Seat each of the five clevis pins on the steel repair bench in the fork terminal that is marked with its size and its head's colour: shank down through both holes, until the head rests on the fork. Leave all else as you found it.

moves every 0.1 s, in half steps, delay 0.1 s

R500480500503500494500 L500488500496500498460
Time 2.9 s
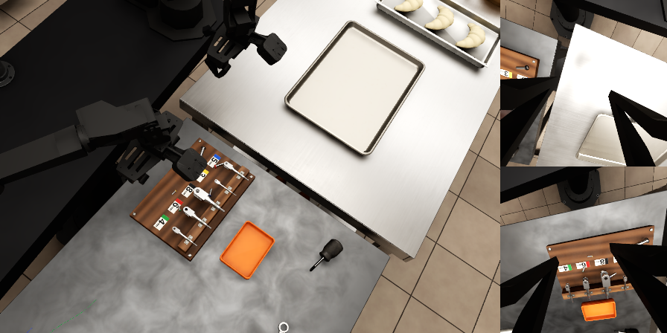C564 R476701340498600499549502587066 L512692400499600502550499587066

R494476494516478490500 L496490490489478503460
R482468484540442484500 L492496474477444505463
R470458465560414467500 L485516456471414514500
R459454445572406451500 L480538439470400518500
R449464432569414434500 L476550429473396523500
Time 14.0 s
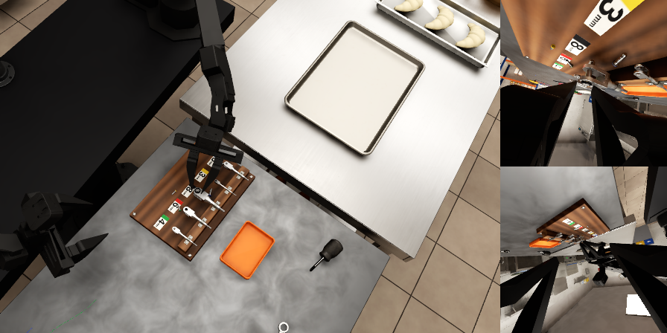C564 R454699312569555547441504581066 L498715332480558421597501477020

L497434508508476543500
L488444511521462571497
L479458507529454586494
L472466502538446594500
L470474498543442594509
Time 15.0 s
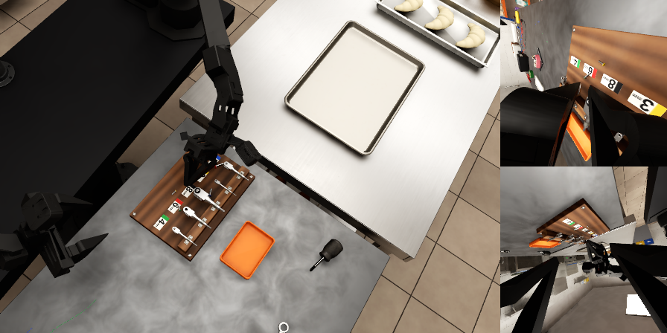C564 R454699312569555547442504581066 L493715335465568435529574561012

L475494497562426571500
L477494497562422565500
L479498495562420562500
L480500494560420556500
L482504495556426549500
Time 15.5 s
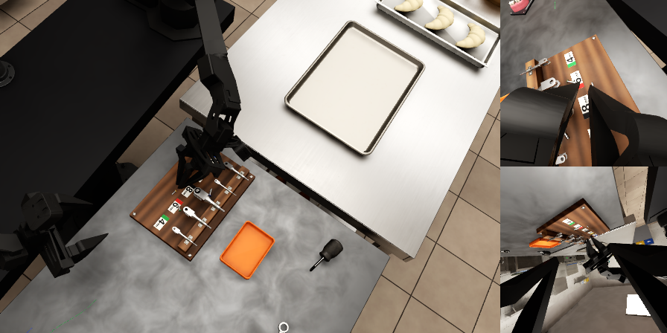C564 R454699312569555547442504581066 L488718336461576448452531582012

L486504494538448531500
L492502494
L497498494
L500492494
hold
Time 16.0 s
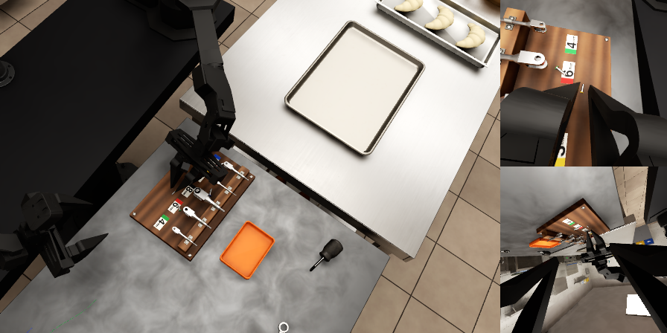C564 R454699312569555547442504581066 L486722336461580455427503568012

hold
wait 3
L500494497496500501500
L500500500
L500504500
L501502499
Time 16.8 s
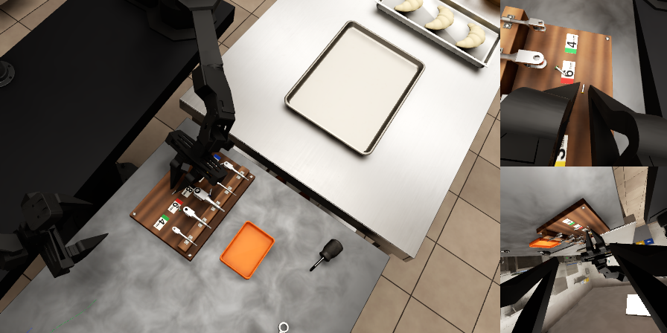C564 R454699312569555547442504581066 L486723336461580454427503568012

L500496497
L500496497
L500498497
L501498499
L501496499
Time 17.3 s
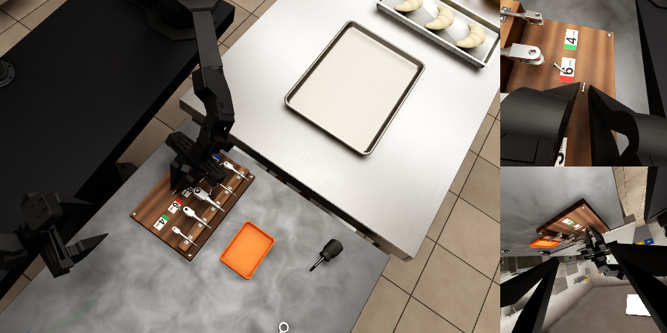C564 R454699312569555547442504581066 L486725336461579454427503568012

hold
hold
L501494499499500499488
hold
hold
hold
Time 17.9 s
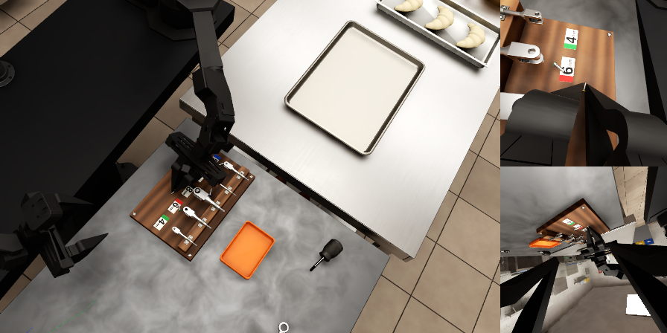C564 R454699312569555547442504581066 L486725336460579454427503568003

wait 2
L513458499485514487505
L523426500471528475500
L532410502457550455500
L541400502445564442500
L541410502441574432500
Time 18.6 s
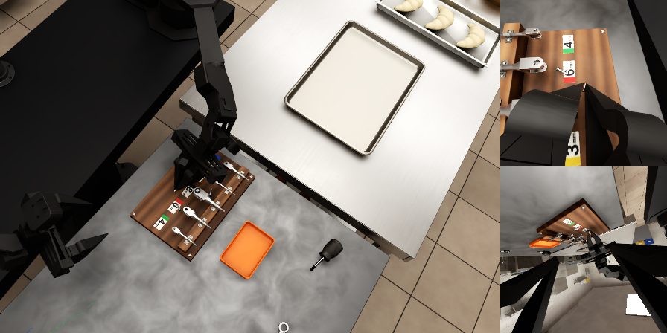C564 R454699312569555547442504581066 L489720336464579451449528582004

L538424505442578425500
L537432506445578422500
L537432506447578421500
L535432508449578418500
L537430509451578417500
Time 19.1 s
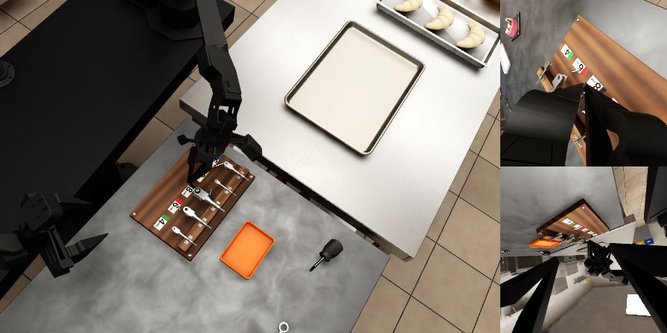C564 R454699312569555547442504581066 L496714338474578442526563573004

L535430511454576414500
L534430509457576414500
L535434511459574411500
L535440511462574411500
L537446509465570412500
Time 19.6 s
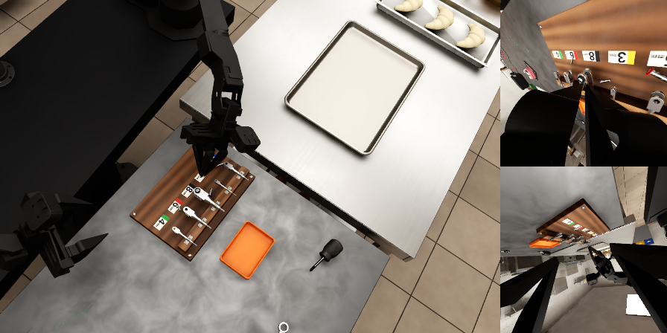C564 R454699312569555547442504581066 L502710340485575435590538523004

L535452508469564419500
L530464505476544443500
L523480500485522470500
L516498499492506491500
L511514497496502498500
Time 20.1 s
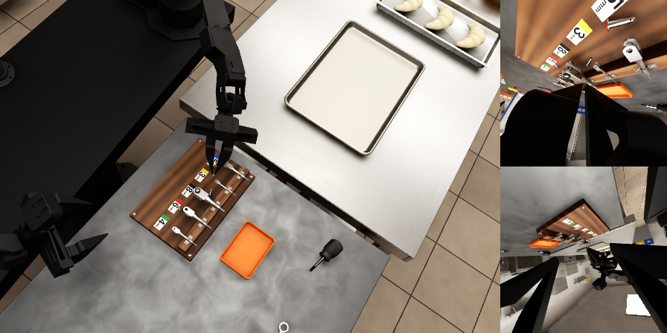C564 R454699312569555547442504581066 L508710341492572431600503491004

L507518496500502500500
L506516497
hold
hold
L503488497
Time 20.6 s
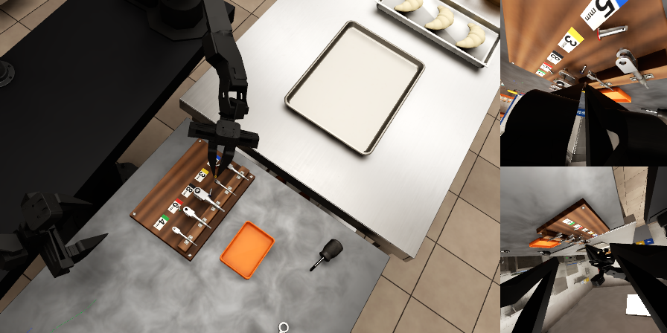C564 R454699312569555547442504581066 L508714341491572432599503490004

hold
hold
L504492499
L506496500
L507498499
L507498499497500500500
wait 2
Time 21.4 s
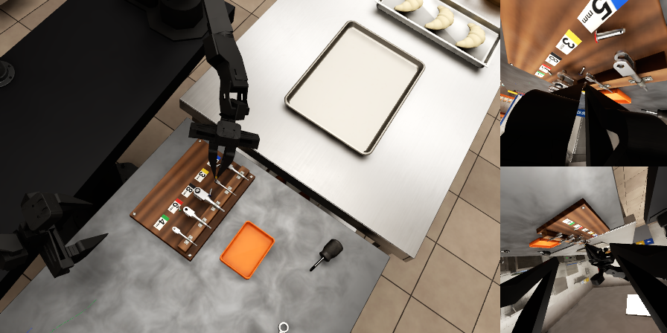C564 R454699312569555547442504581066 L509715341490572432599503489004

hold
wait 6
L504494499497502500500
L504496499
hold
hold
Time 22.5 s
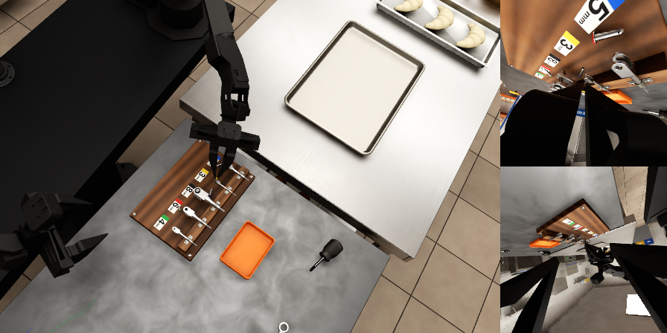C564 R454699312569555547442504581066 L509716341490572431599503488004

L501494499
hold
L501496499
L503496497
hold
hold
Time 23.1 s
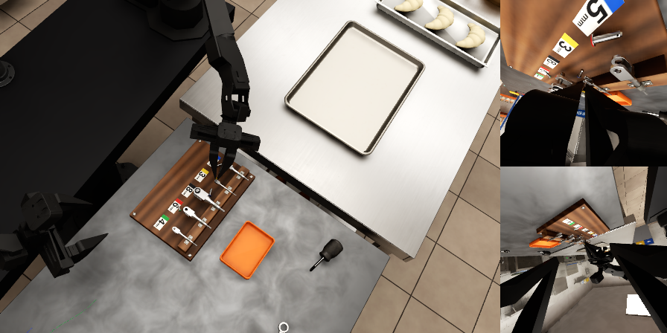C564 R454699312569555547442504581066 L509716341489572432599503488004

hold
L504492499
hold
hold
L504496499499500499506
L504498499
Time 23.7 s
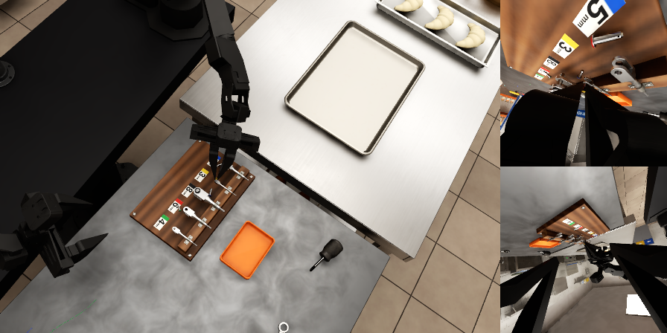C564 R454699312569555547442504581066 L509717341489572432599503488004

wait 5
L502474496494500500500
hold
hold
L502474496
L502474496496500498510
L502474496494500497508
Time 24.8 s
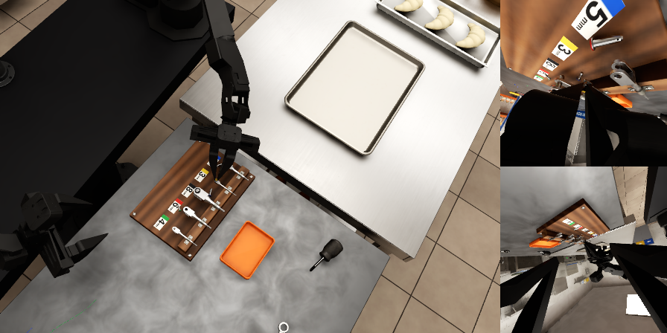C564 R454699312569555547442504581066 L509717341489572432599504488005

hold
hold
hold
hold
R517494512529516522460 L502450520493500498500
R533502523556534549460 L502428548489500500500
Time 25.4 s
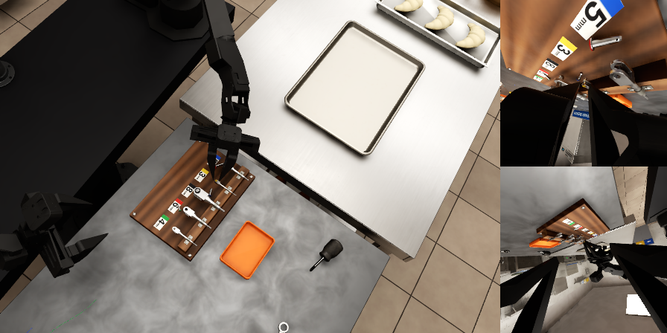C564 R454699312569555547442504581063 L509718341489573432599503488012

R553506538573548571469 L499402592482500498500
R567506550573554577500 L500388624475500499500
R575508558569558578500 L498394648470498498500
R582512563563562578500 L495408660470494498500
R585514565556568576500 L495420660470490495500
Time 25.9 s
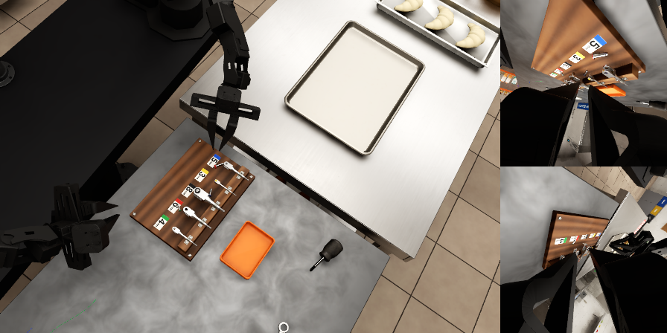C564 R464703319556564553493441580017 L508705362488566426599500485012

R588514566551572576500 L495432646470486495500
R589512567546578575500 L498450605477488497500
R591512566542582570500
R593512566537588567500
R595512567534592562500
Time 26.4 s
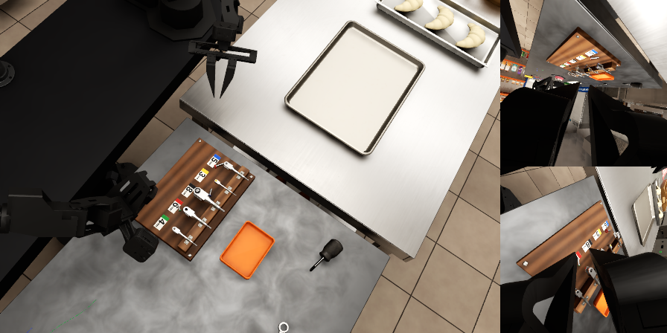C564 R481708332544575549569437535017 L507697384494556417600496491012

R595512570533598557500
R592510570530602552500
R592506567530606546500
R588504563527606540500
R584504558526600530500
